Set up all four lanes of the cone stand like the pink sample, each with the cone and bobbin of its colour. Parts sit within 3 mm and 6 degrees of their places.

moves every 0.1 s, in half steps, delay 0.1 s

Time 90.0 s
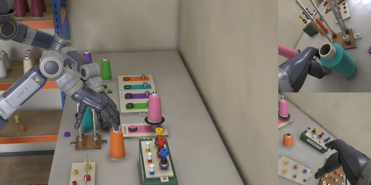C524 R465652526500600500600500507096t515488623i521606624m504606625r487607622l472604602e382649503 L460710628502600496443504582024t515473624i524435625m507434625r490460563l479461556e402650717

L499478504i499506499r500500497l500500498
L502470520500498500500
L505466538500494500500r500499497l500500498
L511470563500488500500
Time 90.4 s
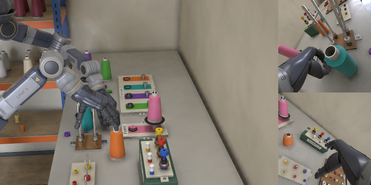C524 R465652526500600500600500507096t515488623i521606624m504606625r487607622l472604602e382649503 L460706630502600496443504582024t515473624i524435625m507434625r490460559l479461554e402649718

L515478584499482502500e464484541
L517482596500480500500t501490498i499505499m499505499r499499498l500499499e460482543
L519482600500482500500t501492498i499504499m499504499
L520482599500482500500r500499499l500499499
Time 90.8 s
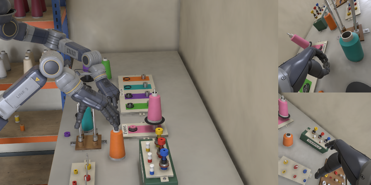C524 R465652526500600500600500507096t515488623i521606624m504606625r487607622l472604602e382649503 L464701647503600497433504574024t515473624i524435625m506434625r490459557l479460552e394645727

L520482599502480501500r500498499l500499499
L519484598502480501500e467484525
L519486598500480500500e468484523
L519490598500480500500e471492517
